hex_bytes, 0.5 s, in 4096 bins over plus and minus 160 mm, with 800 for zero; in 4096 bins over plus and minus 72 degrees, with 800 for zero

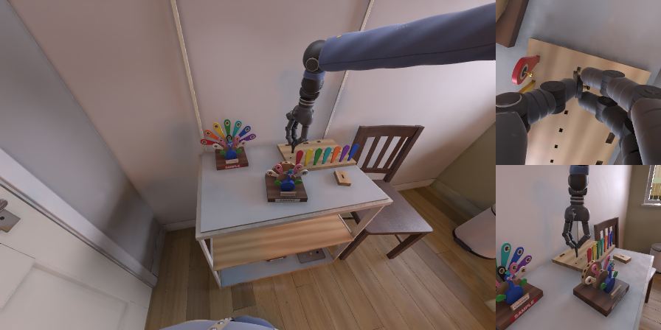R 224 439 674, -6 100 2, -38 -5 92, 0, tips 0 -12 176, 15 12 177, -15 11 178. Base. Camera 1335, 0 66 75, 100 0 0

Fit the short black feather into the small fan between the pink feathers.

9CA6635DD83B7E22F3FFD800800800800800800800800800800800800
